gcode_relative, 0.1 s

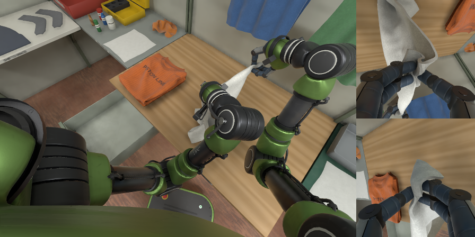R 600 -136 1158, 47 22 -86, -51 -72 -46, 0, tips 0 -8 143, 12 8 145, -12 9 145. L 463 -15 1123, 68 -4 -74, 42 84 35, 1, tips 0 10 143, 12 -7 144, -12 -9 145. Base. Head 15 60. Camera 98 16 1557, 48 13 -87, 26 -97 0

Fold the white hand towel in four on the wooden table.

T1 G91 G1 X-0.1 Y1.3 Z13.1 A0.4 B-0.6 C0.1 S0.0
T2 G91 G1 X-0.1 Y1.4 Z13.3 A0.2 B-0.9 C0.5 S0.0
